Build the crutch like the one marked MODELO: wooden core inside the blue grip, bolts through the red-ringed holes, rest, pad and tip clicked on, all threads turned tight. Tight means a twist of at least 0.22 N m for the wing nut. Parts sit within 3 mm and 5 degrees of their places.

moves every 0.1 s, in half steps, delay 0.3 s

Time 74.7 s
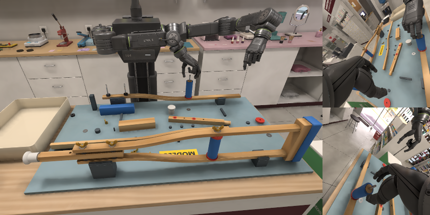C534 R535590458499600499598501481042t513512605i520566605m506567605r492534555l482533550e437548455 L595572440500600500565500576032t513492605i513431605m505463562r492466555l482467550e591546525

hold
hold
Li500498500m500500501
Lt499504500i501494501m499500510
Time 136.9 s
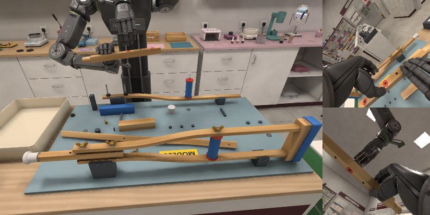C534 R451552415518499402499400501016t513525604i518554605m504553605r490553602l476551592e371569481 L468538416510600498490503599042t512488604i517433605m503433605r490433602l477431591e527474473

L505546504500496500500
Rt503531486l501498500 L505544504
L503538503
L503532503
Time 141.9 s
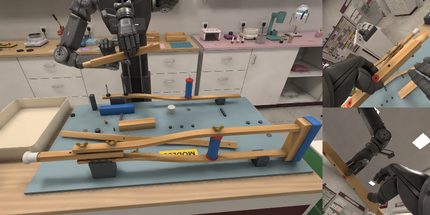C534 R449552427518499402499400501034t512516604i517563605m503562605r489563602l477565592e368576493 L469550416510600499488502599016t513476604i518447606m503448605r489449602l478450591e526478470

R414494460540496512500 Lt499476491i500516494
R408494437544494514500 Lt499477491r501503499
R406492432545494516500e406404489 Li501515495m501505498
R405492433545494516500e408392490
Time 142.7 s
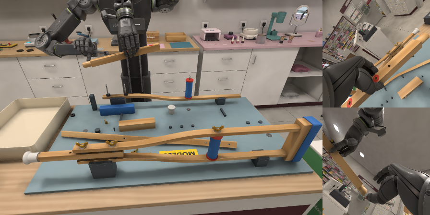C534 R425552421521536409512407466036t512515604i517563605m503563605r489564602l477566592e343559498 L469550416510600499488502599017t513476604i518447606m503447605r490449603l478450592e526478470

R403494475548494515500
R401494479548494515500
R400494483548494515500
R402492490548496515500
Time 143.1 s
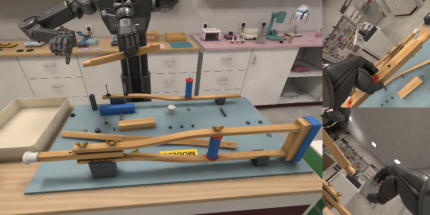C534 R408552413519561423521421442036t512515604i517563605m503563605r489564602l477566592e331538500 L468550416510600499488502599016t513476604i518447606m504447605r490448603l478450592e526478470

R401492498548496515500
R401492509546496515500
R401494519546494515500 L501500504499500502500
R402496528548494515500 L488512515499502502500
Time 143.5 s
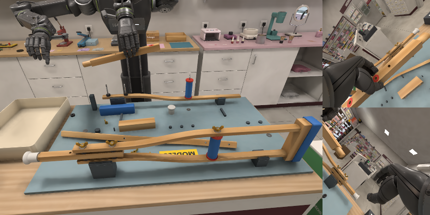C534 R391552410515582444530442424036t512515604i517563605m503563605r489564602l477566592e325522506 L468550416510599499488502599016t513476604i518447606m504447605r490448603l478450592e526478470

R404496531548492515500 L475528527499504504500
R410496531546492513500 L456548544500506506500
R416496527542492513500 L442564555499508508500
R432496524535494510500 L430576564501508509500e451534471
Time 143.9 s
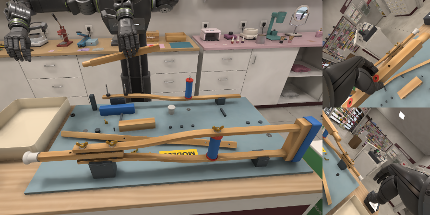C534 R373552412508595468535468412036t512515604i517563605m503563605r489564602l477566592e324515512 L468550416509600499488503599016t513476604i518447606m504447605r490448603l478450592e526478470

R451500518526496510500 L423582570501510509500e439538469
R484512515515498505500 L423584572500510511500
R514528514 L422584574500510511500
R543550516 L424584574500510511500
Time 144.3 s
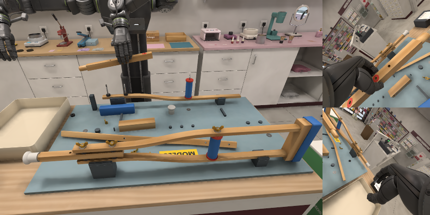C534 R358551418502600493541493409036t512515604i517563605m503563605r489564602l477566592e324514512 L459560424506600498492503600016t513476604i518447606m504447605r490448603l478450592e521482467

R560566517 L424584574500510511500
R566574518 L428580570500510511500
R564572517 L432574563501510509500e456600482
R554560515 L445560552501508509500e475604487
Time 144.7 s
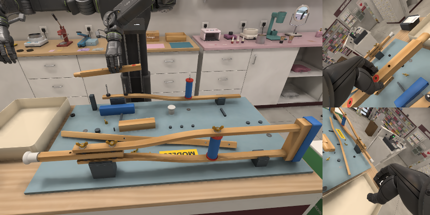C534 R357556420500600500542500409036t512515604i517563605m503563605r489564602l477566592e324515512 L445575436500600498497502600016t513476604i518447606m504447605r490448603l478450592e510491461

R542544513 L460544541e488598491
R527524508 L478524524e495560496
hold
R505502504
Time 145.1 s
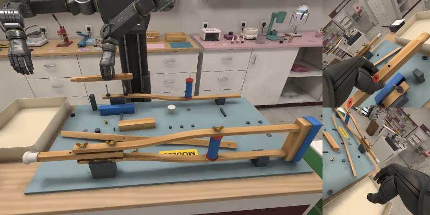C534 R367568422500600500541500409036t512515604i517563605m503563605r489564602l477566592e324517510 L433588447495600499503501600016t513476604i518447606m504447605r490448603l478450592e501506458

hold
hold
hold
hold
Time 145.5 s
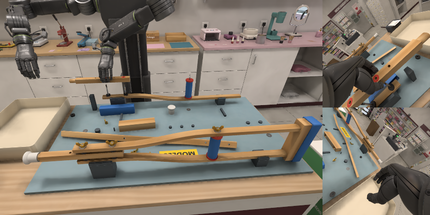C534 R370571423500600500542500409036t512515604i517563605m503563605r489564602l477566592e324518509 L430591450493600499504501600016t513476604i518447606m504447605r490448603l478450592e500514458

L505498504
hold
R503498503
hold
L502498501
hold
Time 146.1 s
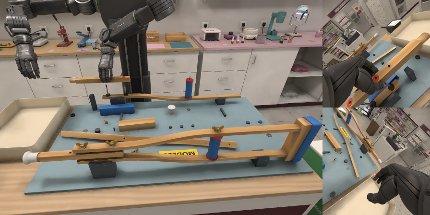C534 R370571423500600500542500409036t512515604i517563605m503563605r489564602l477566592e324518509 L430591450493600499504501600016t513476604i518447606m504447605r490448603l478450592e500514458

hold
L501506503
L501516503500498500500e502530501
L499520502e504540501
L502516501e506540502
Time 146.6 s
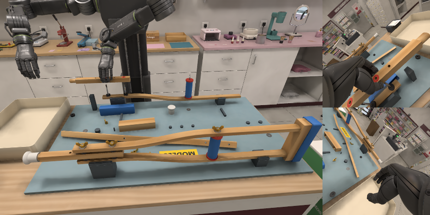C534 R370571423500600500542500409036t512515604i517563605m503563605r489564602l477566592e324518509 L430591450493600499504501600016t513476604i518447606m504447605r490448603l478450592e500514458

L502512501497498501500e506532502
L503512503t501474489i499517493l500502499e506528502
L501520503
L501530503500500500500
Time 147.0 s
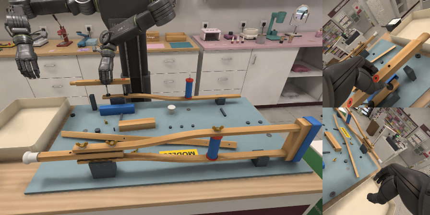C534 R370571423500600500542500409036t512515604i517563605m503563605r489564602l477566592e324518509 L430594450494600499503501600016t513476604i518447606m504447605r490448603l478450592e501519458

L501542503t501473489e500542506
L501548503t501472488
L503548503
L503542503e501542509
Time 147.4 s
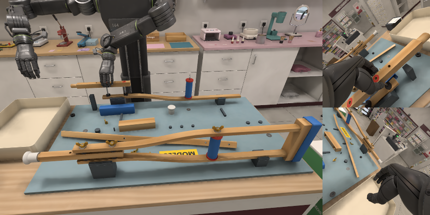C534 R370571423500600500542500409036t512515604i517563605m503563605r489564602l477566592e324519509 L430598450493600498502502600016t513476604i518447605m504447605r490449603l477450591e501523458

L503532503e504534508
L501522503
L501512503
L501504503
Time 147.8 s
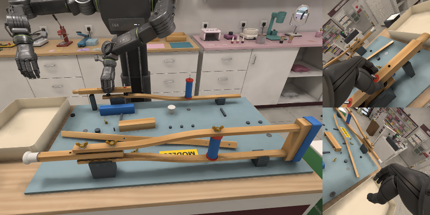C534 R370571423500600500542500409036t512515604i517563605m503563605r489564602l477566592e324518509 L430606450494600499502502600016t513476604i518447605m504447605r490449603l477450591e501531460

hold
hold
Lt500485496i499509498m500503499r500502499l500501500
Lt500499500i500501500m500501500r500501500l499500500
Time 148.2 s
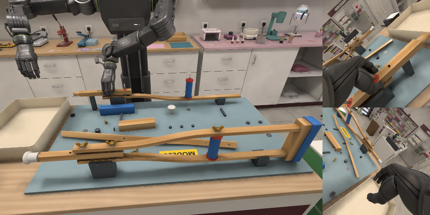C534 R370571423500600500542500409036t512515604i517563605m503563605r489564602l477566592e324518509 L430609450493600499502502600016t513476604i518447605m504447605r490449603l477450591e501534461

Lt500501500i500499500m500499500r500499500l500499500
Lt500501500i500498500m500498500r500498500l500498500
Lt500501500i500498500m500497500r500497500l500497500
Lt500502500i500497500m500497500r500497500l500497500
Lt500506500i500494500m500494500r500491500l500491500
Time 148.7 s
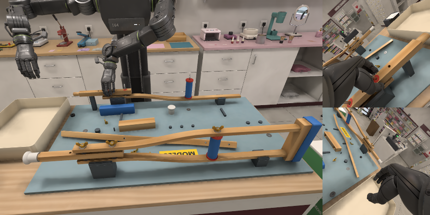C534 R370571423500600500542500409036t512515604i517563605m503563605r489564602l477566592e324518509 L430608450493600499502502600019t513478605i518446606m504447606r490448603l477450591e501534461

Lt500504500l500490500
Lt500502500
Lr500499500
Li500500499
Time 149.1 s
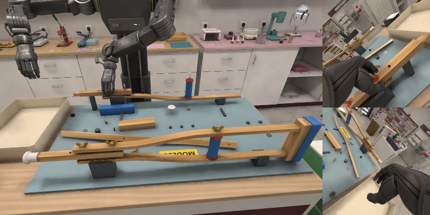C534 R370571423500600500542500409036t512515604i517563605m503563605r489564602l477566592e324518509 L430608450493600499502502600026t513481605i518442606m504443606r490444603l477445592e501534461

hold
L501496503
L501490503
L501478503
L503466503e505474493
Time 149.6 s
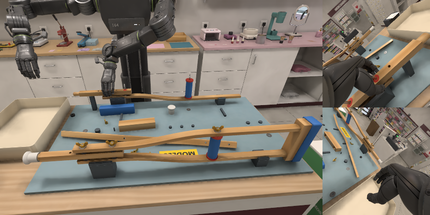C534 R370571423500600500542500409036t512515604i517563605m503563605r489564602l477566592e324518509 L430608450493600499502502600031t513483604i518439605m504439606r490439603l477437592e501534461

L503450503e502456490
L504438501e496436488
L502434501e495436490
L501440503e496442492
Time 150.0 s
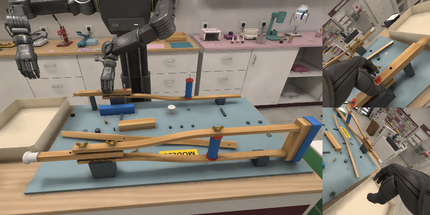C534 R370571423500600500542500409036t512515604i517563605m503563605r489564602l477566592e324518509 L430605450493600499502502600031t513483604i518439605m504439606r490439603l477437592e502532460

L501454503
hold
hold
hold
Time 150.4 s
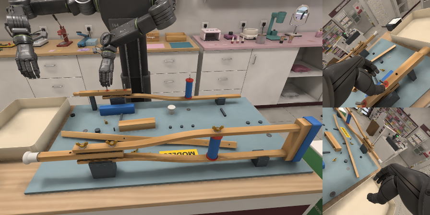C534 R370571423500600500542500409036t512515604i517563605m503563605r489564602l477566592e324518509 L430594450493600498502502600031t513483605i518439605m504439606r490439603l477437592e502522458

hold
Ri500501501
Rt500494501i501508501m500504500r500495498l500499500
Rt500485501i502517501m501513501r501484489l502487497
Rt500478499i502521499m502521500r502471471l505471484
Rt501480498i502517498m502521500r502477463l505470469
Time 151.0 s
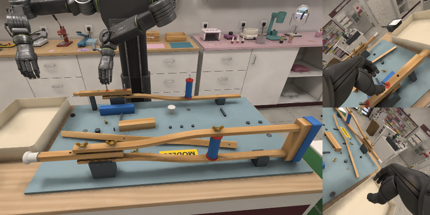C534 R370571423500600500542500409036t512515604i517564605m503563605r489564602l477566592e324519509 L430592450493600499502502600031t513483605i518439605m504439606r490439603l477437592e502520458

Ri501509498m501514499r501488467l504482465
Rt500495499l501496476
Rr500500493l500500489
Rr500500498
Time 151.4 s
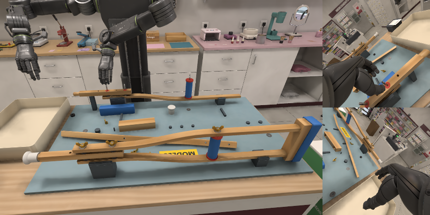C534 R370571423500600500542500409077t512495604i520586605m505583606r491536575l481537576e324519509 L430592450493600499502502600031t513483605i518439605m504439606r490439603l477437592e502520458

R503500503500496500500t500505501i500495501m500495500r500500499l500500498 L515496501500502500500e509486499
R505502504500488500500t500511501i500489501m500489500l500500498 L535490498500508500500e524462498
R505506504500478500500t500511501i500487501m500488500 L565484492500514500500e555446501
R507510505500468500500t500512500i500489500m500488500 L592476487501520498500e589442507
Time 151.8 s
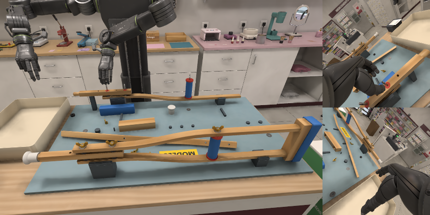C534 R370571423500600500542500409081t513490603i520589604m505589605r491534556l482533552e324519509 L430592450493600499502502600031t513483605i518439605m504439606r490439603l477437592e502520458

R507514505500460500500t500511500i500490500m500488500 L614470484501524498500e619446518
R508518507500454500500t500512500i500490500m500488500 L630468481499528497500e643454533
R508518507500452500500t500511500i500490500m500489500 L635466481499530497500
R508518507500452500500t501513499i499495500m500494499r500500499 L637468482499530496500
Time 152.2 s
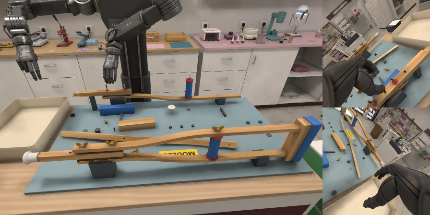C534 R371573423500600500551500414061t513502605i520575606m505577605r491533556l482533550e324519508 L438590448493600499509502600031t513483605i518439605m504439606r490439603l477437592e510512458

R506518506500452500500t500499500i500498500m500498500 L635466481501530496500
R505518508500450500500t500501500i500498500m500499500 L635466481501530496500e645484598
R505518508500450500500t501516496i500489498m500491498r500501499l500500499e512518472 L635466481501530498500e644504614
R508518507499450502500t500501500i500498500m500499500r500500501l501500500 L637468480499530497500e632518623
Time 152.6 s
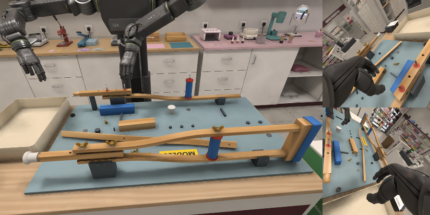C534 R372576424500600500572500431035t513516605i520564606m505563605r491533556l482533550e325521506 L460585444495600499526502597031t513483605i518439605m504439606r490439603l477437592e535504465

R509516505499452502500r500500501 L637468480499530497500e609518623
R506518506499452502500l500500501 L638468478499530496500e590518620
R504518506500452500500i500502500 L633468480499530497500e567522608
R504518506500450500500t500499500 L624468481497528497500e549512592
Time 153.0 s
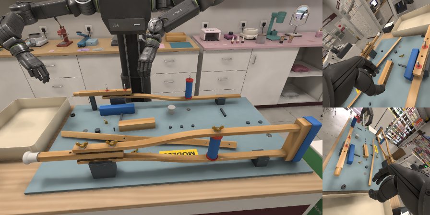C534 R373579425500600500589500455020t514525603i520557605m505558604r491534555l482533549e327524502 L483579440497600501543501590031t513483605i518439605m504439606r490439603l477437592e560503483

R506520506500450500500 L606472483497524497500e531508567
R506520506500452500500 L585478488499520497500
R504520506500452500500 L556486493501514498500
R504520506500452500500e523508461 L530492498
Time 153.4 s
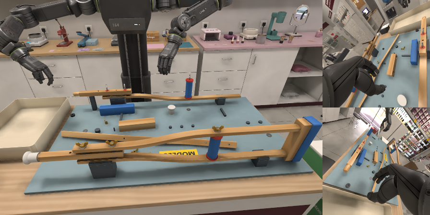C534 R374582425500600500598500482032t513517604i520561606m505562605r492534556l482533550e329528497 L506574436498600500557501582031t513483605i518439605m504439606r490439603l477437592e573506502

R506520506500450500500e523500460
R506520506500452500500e523488455
R505522508499452502500e523480453
R507524509499452502500e526470452
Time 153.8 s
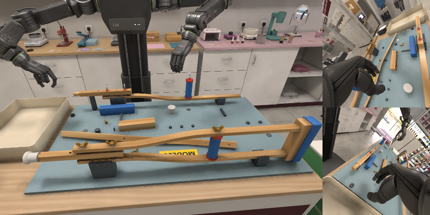C534 R375586426500600500599500511032t513517604i520561606m505562605r491534556l482533550e333531491 L517572434499600500565501576031t513483605i518439605m504439606r490439603l477437592e576507509

R507526509500450500500e530462447
R507528509500452500500e534460447
R507530509500452500500e536466447
R507532509499452502500e539472450
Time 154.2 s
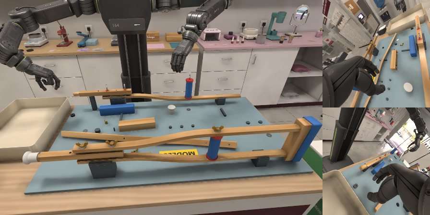C534 R376590427500600500592500539032t513517604i520561606m505562605r491534556l482533550e337528484 L518571434499600500565500576031t513483605i518439605m504439606r490439603l477437592e576507509

R509536512499452502500e544476448
R509536512499452502500e548480449
R509536512500452500500e549488452
R509538512500450500500e550496456
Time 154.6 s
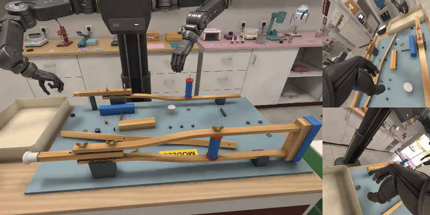C534 R377596428500600500577500564032t513517604i520561606m505562605r491534556l482533550e342522476 L518572434499600500565500576031t513483605i518439605m504439606r490439603l477437592e576507509

R512546513500450500500e548510462 L499500502
R515558516500450500500
R520576520500454500500
R523590523500458500500
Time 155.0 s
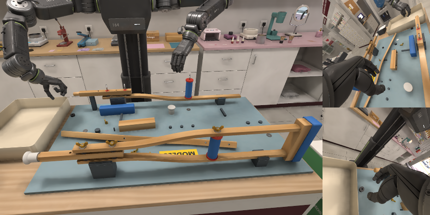C534 R379602429500600500556500583032t513517604i520561606m505562605r491534556l482533550e349519468 L518571434499600500565500576031t513483605i518439605m504439606r490439603l477437592e576507509

R523592523499466502500
R520578520499474502500e547548483
R514554514498482499500e535532487
R507528509498490499500
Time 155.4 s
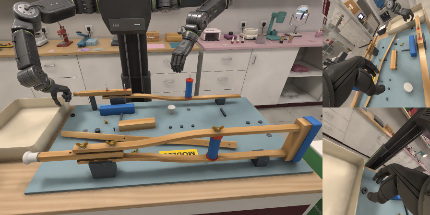C534 R382614432501600500531499595032t513517604i520561606m505562605r491534556l482533550e357525463 L518571434499600500565500576031t513483605i518439605m504439606r490439603l477437592e576507509

hold
hold
hold
hold
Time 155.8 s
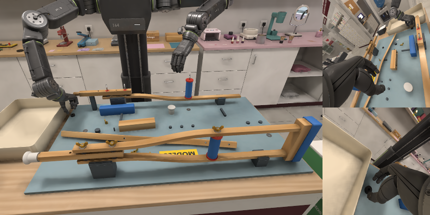C534 R385625434500600500518500598032t513517604i520561606m505562605r491534556l482533550e363532461 L518572434499600500565500576031t513483605i518439605m504439606r490439603l477437592e576507509

hold
R497498501 L497500503
hold
L497500503
R497500503
hold
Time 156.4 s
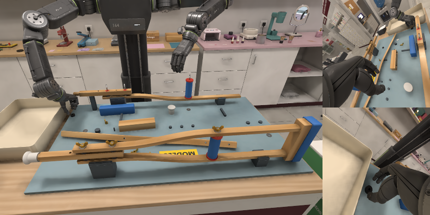C534 R385625434500600500518500598032t513517604i520561606m505562605r491534556l482533550e363531461 L518572434499600500565500576031t513483605i518439605m504439606r490439603l477437592e576507509

hold
R499498502
R502504501
R504514499
R506522500
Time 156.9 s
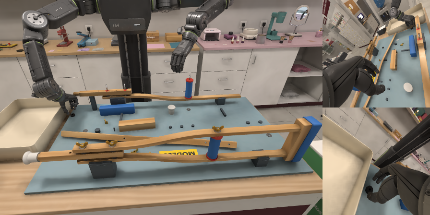C534 R384626434500600500518500598032t513517604i520561606m505562605r491534556l482533550e363532461 L517572434499600500565500576031t513483605i518439605m504439606r490439603l477437592e576507509

R504522501502500501500
R502520501
R499518502
R499514502
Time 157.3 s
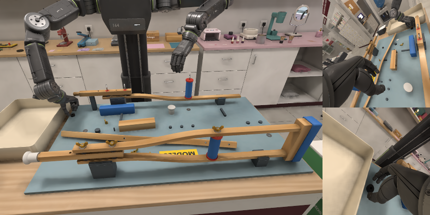C534 R385628434500600500518500598032t513517604i520561606m505562605r491534556l482533550e364533461 L517572434499600500565500576031t513483605i518439605m504439606r490439603l477437592e576507509

R501508503
hold
hold
Rt499506500i500494500m500494500
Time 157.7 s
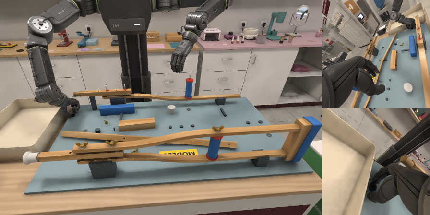C534 R385631434500600501518499598032t513517604i520561606m505562605r491534556l482533550e367537460 L517572434499600500565500576031t513483605i518439605m504439606r490439603l477437592e576507509

Rt499511500i500489500m500489500
Rt500504499i500497499m500499499r500500499
Rt500510498i499495499m500497499r500500498l501500498
Rt501514496i499494498m500495498r500500497
Rt501513497l501500498
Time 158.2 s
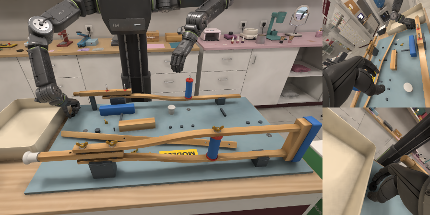C534 R385631434500600501518500598024t513520605i520557606m505557605r491534556l482533550e367537460 L518572434499600500565500576031t513483605i518439605m504439606r490439603l477437592e576507509

Rr500500498l501500498
Ri499493498r500500498l501500498
Rt501506499i500495499m500499500r500500498l500500498
Rr500500498l500500498
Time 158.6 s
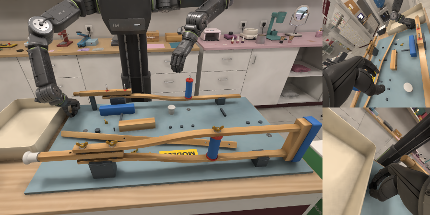C534 R385631434500600501518499598015t513526604i520554605m505553604r492534553l482533548e367537460 L518572434499600500565500576031t513483605i518439605m504439606r490439603l477437592e576507509

Rr500500498l500500498
Rm500498499r500500498
hold
hold
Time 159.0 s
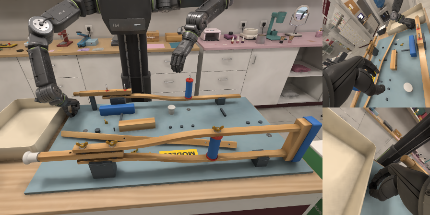C534 R385631434500600501518499598015t513526604i520554605m505553605r492533551l482533546e367537460 L518572434499600500565500576031t513483605i518439605m504439606r490439603l477437592e576507509

R499480502r500501499l500501499
R507460498
R532446488
R562444476e529472479
